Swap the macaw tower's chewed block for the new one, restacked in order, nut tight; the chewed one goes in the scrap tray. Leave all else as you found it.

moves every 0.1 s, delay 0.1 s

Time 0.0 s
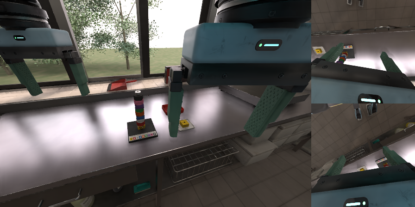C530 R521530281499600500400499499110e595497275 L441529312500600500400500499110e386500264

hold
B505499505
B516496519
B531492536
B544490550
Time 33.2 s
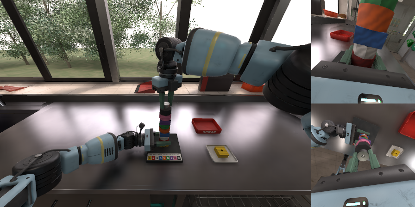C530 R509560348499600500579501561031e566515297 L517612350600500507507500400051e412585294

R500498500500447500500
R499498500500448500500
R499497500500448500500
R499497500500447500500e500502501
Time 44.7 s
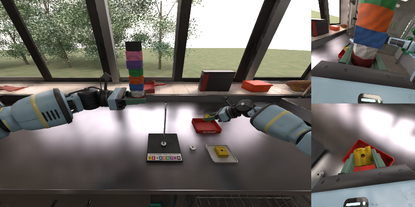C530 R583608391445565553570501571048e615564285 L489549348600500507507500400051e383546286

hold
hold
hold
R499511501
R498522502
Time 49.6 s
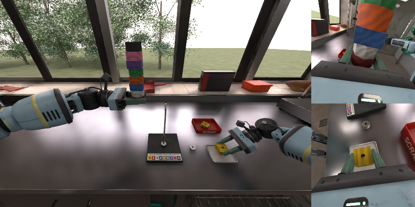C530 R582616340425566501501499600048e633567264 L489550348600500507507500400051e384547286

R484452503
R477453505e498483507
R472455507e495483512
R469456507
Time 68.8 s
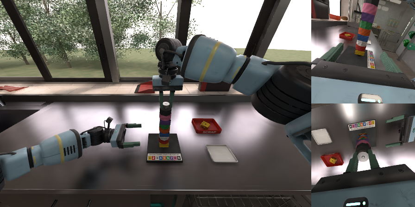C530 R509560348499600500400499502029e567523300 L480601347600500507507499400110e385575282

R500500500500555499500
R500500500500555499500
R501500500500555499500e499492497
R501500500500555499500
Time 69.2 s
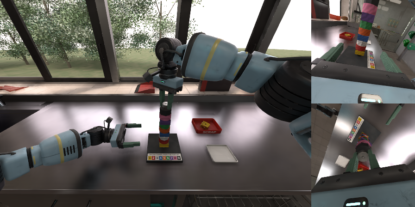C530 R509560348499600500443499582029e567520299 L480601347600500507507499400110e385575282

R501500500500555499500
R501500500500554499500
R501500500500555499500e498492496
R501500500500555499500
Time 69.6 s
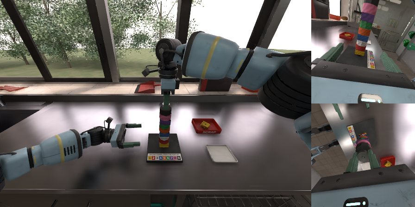C530 R509560349498600500512500599029e567518298 L480602347600500507507499400110e385576282

R501500500500555499500
R501500500500555499500
R501500500500555499500e497491495
R501500499500555499500
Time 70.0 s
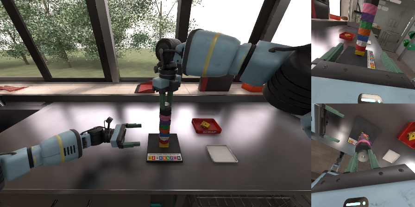C530 R509560349498600500582501557029e566515297 L480601347600500507507499400110e385575282

R501500499499555500500
R500500499499554500500
R500500499500554499500
R500500499500555500500e493489495
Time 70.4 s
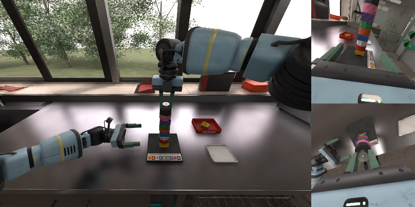C530 R509561349499600501598502478029e565512295 L480602347600500507507499400110e385575282

R500500500499555500500
R500500500499554500500
R500500500500554500500
R499500500500555500500
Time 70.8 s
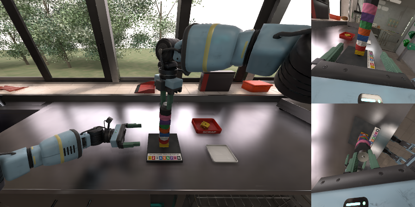C530 R509560349499600501549501413029e563507293 L480601347600500507507499400110e385575282

R499500500500551500500
R499500500500532500500
R499500500500511500512
hold
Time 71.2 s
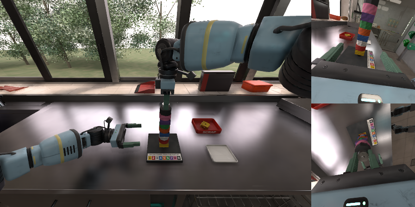C530 R509561349499600501492500400029e561505291 L480601347600500507507499400110e385575282

hold
hold
hold
hold
R501499500500477500509
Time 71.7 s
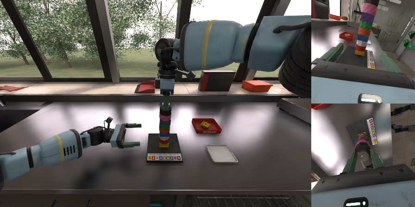C530 R509560349499600501492500400041e561505291 L480601347600500507507499400110e385575282

R500499500500454500500
R500500501500446500500e504507505
R501501501499446500500
R500500500500446500500
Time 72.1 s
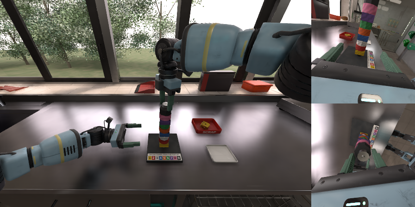C530 R509560349499600500554501416050e563507292 L480601347600500507507499400110e385576282

R500501499500445500500
R500500500500445500500
R500500500500445500500
R500500500500445500500e502505503
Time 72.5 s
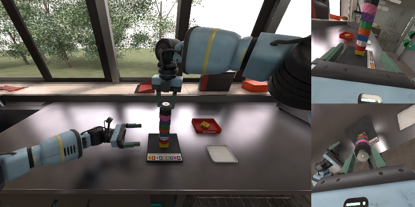C530 R509560349499600500600501494050e565512295 L480601347600500507507499400110e385575283

R500500500500446500500
R499500500500446500500
R500501500500445500500
R500500500500445500500
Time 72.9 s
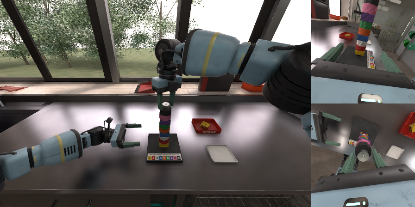C530 R509561349499600500578501562050e566514297 L480602347600500507507499400110e385576283

R500500500499445500500
R500500500499445500500
R500500500500446500500
R500500499500446500500e502504501
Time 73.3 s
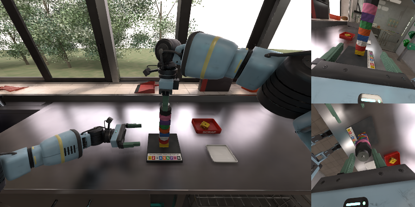C530 R509561349499600500496500600050e567519299 L480602347600500507507499400110e385576283

R500500499500445500500
R500500500500445500500
R500501500499445500500
R500500500499445500500
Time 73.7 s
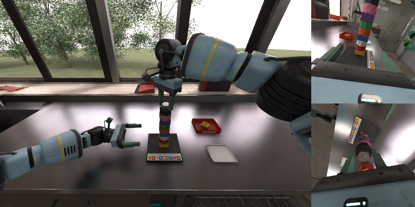C530 R509561349499600500430499572050e567520299 L480602347600500507507499400110e385576283

R500500500500445500500
R500500500500445500500e500502501
R500500500500446500500
R500500500500446500500
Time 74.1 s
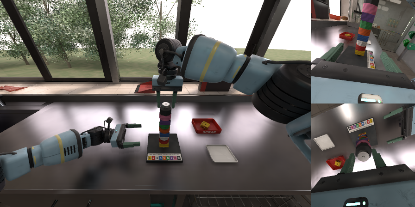C530 R509560348499600500400499496050e567522300 L480601347600500507507499400110e385575282

R500500500500449500460
R500501500499468500460
R500500500500489500460
R500500500500499500465
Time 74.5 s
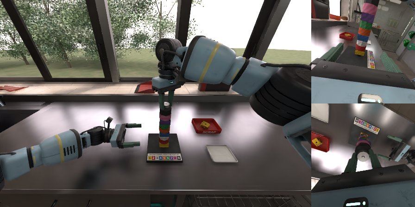C530 R509560348499600500419499441030e568524301 L480601347600500507507499400110e385575282

hold
hold
R500500500500504500500
R500500500500523500500
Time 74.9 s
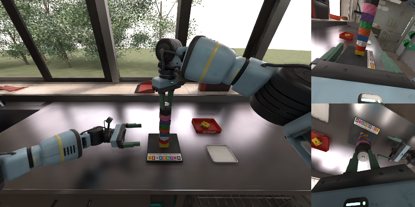C530 R509560348499600500419499442029e568524301 L480601347600500507507499400110e385575282

R500500500500544500500
R500500500500553500500e499493498
R500500500500554500500
R500500500500554500500
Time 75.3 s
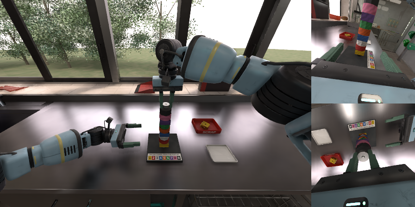C530 R509561349499600500400499503029e568523300 L480602347600500507507499400110e385576283

R500500500500555499500
R501500500500555499500
R501500500500555499500e499492497
R501500500500555499500
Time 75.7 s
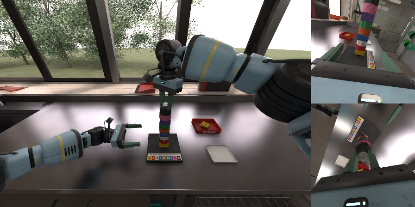C530 R509561349499600500434499576029e568522300 L480602347600500507507499400110e385576283

R501500500500555499500
R501500500500555499500
R501500500500555499500
R501500500500555499500e498491495
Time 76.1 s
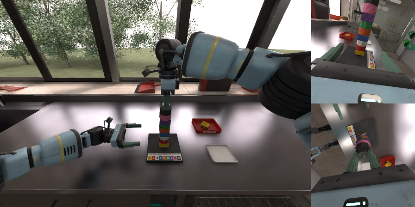C530 R509561349499600500512500599029e567518298 L480601347600500507507499400110e385575282

R501500500500555499500
R501500500500554499500
R501500500500555500500
R501500500500555500500
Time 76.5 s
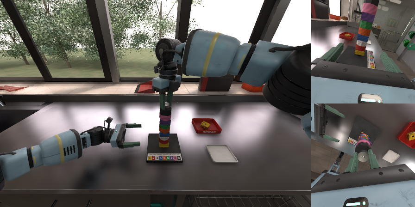C530 R509561349499600500582501558029e566515297 L480601347600500507507499400110e385575282

R501500500500554500500e497491496
R501499500500555500500
R501499500500555500500
R501499500500555500500
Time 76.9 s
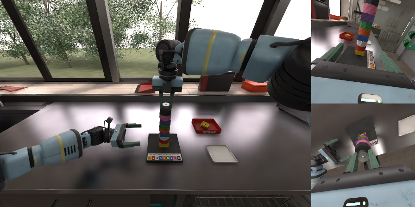C530 R509561349499600500598501478029e565512295 L480602347600500507507499400110e385576283

R501499500500555500500e495490494
R500499500500554500500
R500499500500555500500
R500499500500555500500
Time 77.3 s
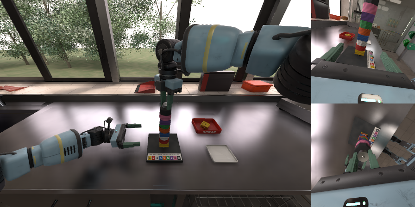C530 R509561349499600500549501413029e563508293 L480601347600500507507499400110e385576283

R500499500500551500500
R500499500500532500500
R500499500500511500512
hold
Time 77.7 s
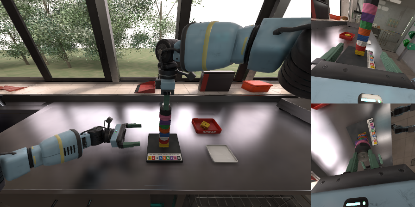C530 R509561349499600500491500400033e562505291 L480601347600500507507499400110e385575282

hold
hold
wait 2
R500501500500477500509
R500501500500454500500
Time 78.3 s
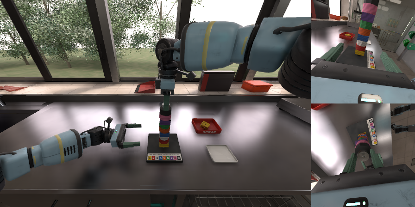C530 R509561349499600500492500400041e561505291 L480601347600500507507499400110e385575283

R501501500499446500500e504507504
R501500500500445500500
R500500500500445500500
R500500500500445500500
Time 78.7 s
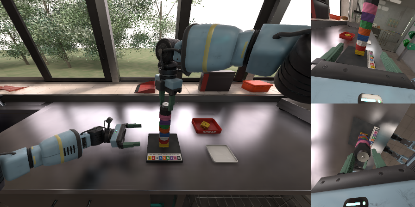C530 R509561348499600500563501422050e564508293 L480601347600500507507499400110e385575282

R500500500500445500500
R500500500500446500500
R499500500500446500500
R500500500500445500500
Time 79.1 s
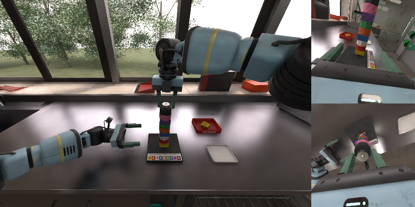C530 R509561348499600500600501505050e566513296 L480601347600500507507499400110e385575282

R500500500500445500500e502504502
R500501500500446500500
R500500500500445500500
R500501500499445500500
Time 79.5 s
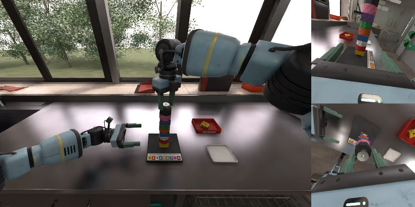C530 R509561349499600501571500570050e566515297 L480601347600500507507500400110e385575283

R500499500499445500500
R500500500500446500500
R500500500500446500500
R500500499500445500500
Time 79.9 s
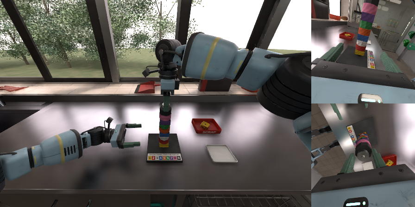C530 R509561349499600500486500599050e567520299 L480602347600500507507499400110e385576283

R500501500500445500500e501504502
R500500500500445500500
R499500500499445500500
R499499500499446500500
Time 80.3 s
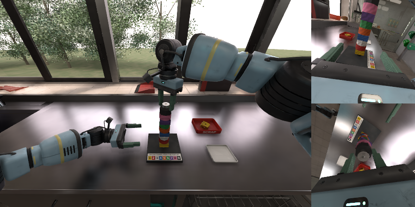C530 R510561348499600500423499564050e568521299 L480601347600500507507499400110e385575282

R500501500500446500500
R500500500500445500500
R500500500500445500500e501502500
R500501499500449500460
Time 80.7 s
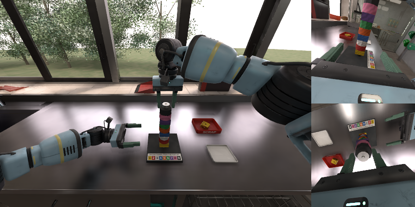C530 R509560348499600500401499486050e568524300 L480601347600500507507499400110e385575282

R500500500500469500460
R500501500499489500460
R500499500500498500468
R500499500500504500500
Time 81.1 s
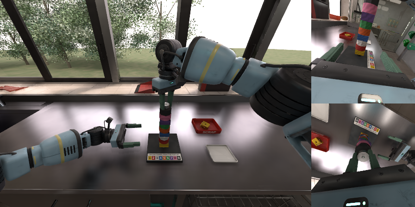C530 R509561348499600500419499441030e568525301 L480602347600500507507499400110e385576283

R500499500500524500500
R500500500500544500500
R500500500500553500500
R500500500500555500500
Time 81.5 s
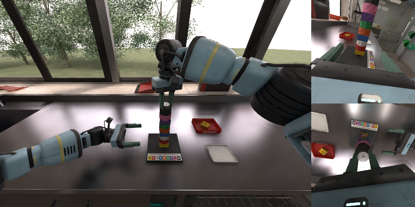C530 R509561348499600500402499481029e568524300 L480601347600500507507499400110e385575283

R500500500500555500500e500492497
R500500500500555499500
R500500500500555499500
R501500500500554499500
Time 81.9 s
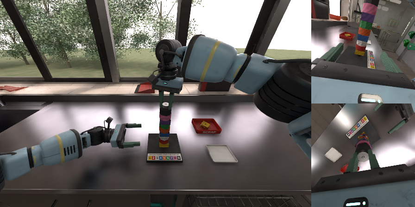C530 R509561349499600500415499552029e568521300 L480601347600500507507499400110e385575283

R501500500500555499500
R501499500500555499500
R501499500500555499500e498492497
R501499500500555499500
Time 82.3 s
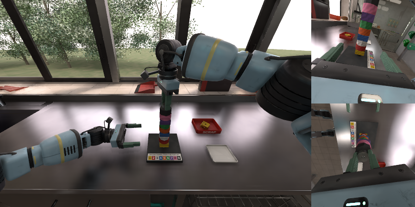C530 R509561349499600500481500598029e568520299 L480602347600500507507499400110e385576283

R501499500500555499500
R501499500500555499500e497491495
R501499500500555499500
R501499499500554499500
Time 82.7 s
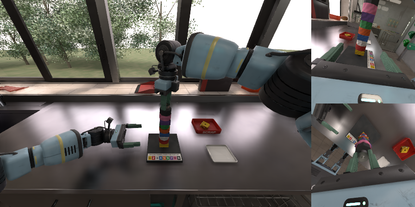C530 R509561349498600500560501580029e567516297 L480602347600500507507499400110e385576283

R501499499500554499500
R500499499500555500500
R500499499500555500500
R500499499499555500500e494490495
